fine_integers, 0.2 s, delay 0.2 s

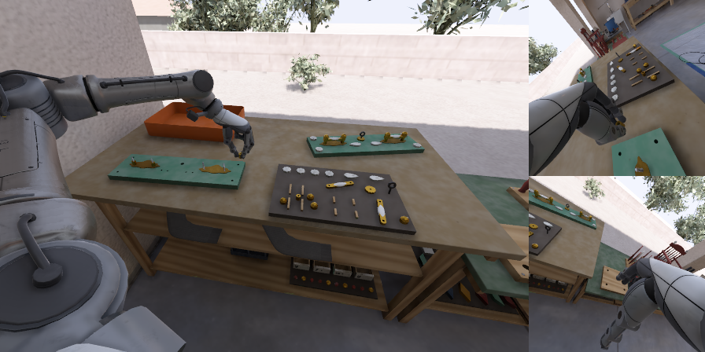R 501 -451 254, 0 0 -100, 100 0 0, 104, tips 9 -10 133, 25 112 135, 7 113 135, -11 113 131. L 604 404 106, 0 -4 -100, -53 85 -3, 4, tips 17 -39 134, 26 -59 136, 7 -60 135, -11 -47 60. Base. Head 29 39. Camera 128 43 484, 68 38 -63, 49 -87 0
50107,-45072,25449,-22200,-22190,-1,10370,876,-996,13307,2490,11224,13492,653,11268,13534,-1139,11308,13135,60444,40437,10586,8600,-30113,571,385,1671,-3950,13430,2642,-5914,13593,658,-5995,13486,-1076,-4706,6001,0,0,0,5134,6743

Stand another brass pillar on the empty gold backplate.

50119,-45062,25459,-22211,-22188,2,10370,877,-993,13308,2491,11222,13493,655,11266,13535,-1140,11305,13136,56969,49749,10288,8706,-29980,602,0,1771,-5149,13030,2447,-5165,13315,630,-5508,13246,-1075,-4713,6003,-1,-1,0,5107,6748
